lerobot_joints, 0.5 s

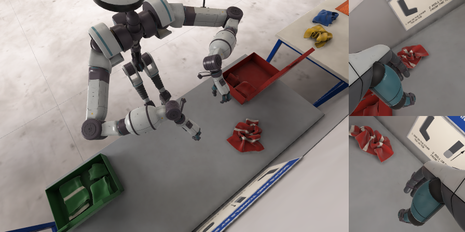R joints 85 42 -70 114 48 -78 52, 692 -67 989, -6 -1 -100, 96 28 -6, 45, tips 21 25 153, 30 91 155, 6 91 154. L joints 87 62 -72 129 45 -82 70, 627 225 1025, 0 1 -100, -100 -7 0, 44, tips 22 -26 153, 29 -90 155, 6 -91 154. Torso joints 498. Base. Camera 954 -305 1988, -38 20 -90, 60 80 -7
{"right_j1.pos": 85.0, "right_j2.pos": 42.1, "right_j3.pos": -70.1, "right_j4.pos": 114.0, "right_j5.pos": 47.6, "right_j6.pos": -77.8, "right_j7.pos": 52.0, "right_grip.pos": 38, "right_thumb_x.pos": 21.4, "right_thumb_y.pos": 25.5, "right_thumb_z.pos": 152.9, "right_index_x.pos": 29.6, "right_index_y.pos": 90.8, "right_index_z.pos": 154.5, "right_middle_x.pos": 5.7, "right_middle_y.pos": 90.6, "right_middle_z.pos": 154.1, "left_j1.pos": 87.2, "left_j2.pos": 62.1, "left_j3.pos": -71.7, "left_j4.pos": 129.1, "left_j5.pos": 45.1, "left_j6.pos": -81.9, "left_j7.pos": 69.9, "left_grip.pos": 37, "left_thumb_x.pos": 21.5, "left_thumb_y.pos": -25.7, "left_thumb_z.pos": 153.1, "left_index_x.pos": 29.5, "left_index_y.pos": -90.4, "left_index_z.pos": 154.6, "left_middle_x.pos": 5.8, "left_middle_y.pos": -90.7, "left_middle_z.pos": 154.2, "t1.pos": 498.5, "forward.pos": 0.0, "left.pos": 0.0, "turn_left.pos": 0.0}

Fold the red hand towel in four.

{"right_j1.pos": 87.6, "right_j2.pos": 31.5, "right_j3.pos": -71.7, "right_j4.pos": 102.2, "right_j5.pos": 45.6, "right_j6.pos": -75.8, "right_j7.pos": 49.9, "right_grip.pos": 38, "right_thumb_x.pos": 21.5, "right_thumb_y.pos": 25.6, "right_thumb_z.pos": 153.2, "right_index_x.pos": 30.1, "right_index_y.pos": 90.9, "right_index_z.pos": 154.6, "right_middle_x.pos": 5.6, "right_middle_y.pos": 91.1, "right_middle_z.pos": 154.2, "left_j1.pos": 86.8, "left_j2.pos": 67.2, "left_j3.pos": -70.3, "left_j4.pos": 125.9, "left_j5.pos": 47.8, "left_j6.pos": -77.0, "left_j7.pos": 65.3, "left_grip.pos": 38, "left_thumb_x.pos": 21.7, "left_thumb_y.pos": -25.5, "left_thumb_z.pos": 153.1, "left_index_x.pos": 29.4, "left_index_y.pos": -90.4, "left_index_z.pos": 154.6, "left_middle_x.pos": 5.9, "left_middle_y.pos": -91.3, "left_middle_z.pos": 154.2, "t1.pos": 498.8, "forward.pos": 0.0, "left.pos": -0.1, "turn_left.pos": 0.0}
